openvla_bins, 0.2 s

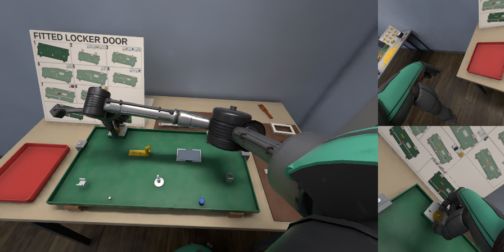R -275 13 582, -5 71 70, -24 -69 68, 17, tips 15 24 124, 15 69 125, 7 44 74, -10 40 66, -21 40 60. L -533 130 166, -5 70 71, 76 49 -43, 96, tips 15 12 123, 21 -106 124, 4 -106 125, -13 -107 122, -28 -104 102. Base. Head -30 40. Camera 497, 5 -71 -70

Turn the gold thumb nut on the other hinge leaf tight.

128 128 128 128 128 128 33 128 129 128 128 127 128 128 128 128 128 128 128 128 128 128 128 128 128 128 128 128 255 128 128 128 128 128 128 128 128 128 128 128 128 128 128 128 128 128 128 128 128
